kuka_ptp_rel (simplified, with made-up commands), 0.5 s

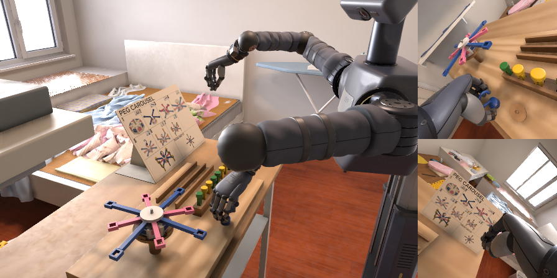R joints 119 67 -106 117 66 -72 64, 547 -306 1147, 14 -2 -99, 98 -17 14, 0, tips 14 39 123, 21 48 125, 4 50 125, -12 51 122, -28 53 109. L joints 91 28 -118 125 53 -98 147, 426 145 902, 0 0 -100, -71 -71 0, 37, tips 15 -20 124, 21 -72 125, 4 -73 125, -12 -74 122, -28 -76 109. Torso joints 727. Base. Camera 328 914 1486, 17 -89 -41, -98 -19 0

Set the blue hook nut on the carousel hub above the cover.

R: PTP_REL {A1 -0.08, A2 0.03, A3 -0.04, A4 0.01, A5 -0.08, A6 0.08, A7 0.02}
L: PTP_REL {A1 -1.94, A2 -1.13, A3 -2.17, A4 -2.03, A5 -2.34, A6 1.72, A7 1.09}
L: GRIP(38.1)
